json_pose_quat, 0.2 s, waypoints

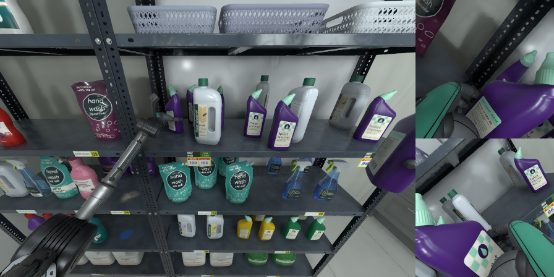R 332 -391 147, 55 80 -25, 82 -57 0, 80, tips 15 -1 126, 21 94 126, 3 94 126, -13 94 122, -27 92 108. L 741 173 76, 76 -59 -26, -61 -79 0, 79, tips 16 -2 125, 21 -95 126, 4 -95 125, -13 -95 122, -27 -93 108. Base. Camera 94 0 299, 89 1 -46, 1 -100 0
{"right": {"position": [0.332, -0.391, 0.147], "rotation": [0.283, -0.699, -0.367, -0.544], "gripper": 0.080, "thumb": [0.015, -0.001, 0.126], "index": [0.021, 0.094, 0.126], "middle": [0.003, 0.094, 0.126], "ring": [-0.013, 0.094, 0.122], "little": [-0.027, 0.092, 0.108]}, "left": {"position": [0.741, 0.173, 0.076], "rotation": [0.197, 0.752, -0.257, 0.574], "gripper": 0.079, "thumb": [0.016, -0.002, 0.125], "index": [0.021, -0.095, 0.126], "middle": [0.004, -0.095, 0.125], "ring": [-0.013, -0.095, 0.122], "little": [-0.027, -0.093, 0.108]}, "base": [0.000, 0.000, 0.000]}

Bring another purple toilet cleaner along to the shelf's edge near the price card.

{"right": {"position": [0.332, -0.391, 0.148], "gripper": 0.065, "thumb": [0.016, 0.021, 0.128], "index": [0.021, 0.081, 0.127], "middle": [0.004, 0.083, 0.125], "ring": [-0.013, 0.089, 0.122]}, "left": {"position": [0.741, 0.174, 0.081], "rotation": [0.197, 0.752, -0.256, 0.575], "gripper": 0.064, "thumb": [0.015, -0.028, 0.124], "index": [0.021, -0.085, 0.127], "middle": [0.004, -0.089, 0.125], "ring": [-0.013, -0.089, 0.122], "little": [-0.027, -0.095, 0.107]}}
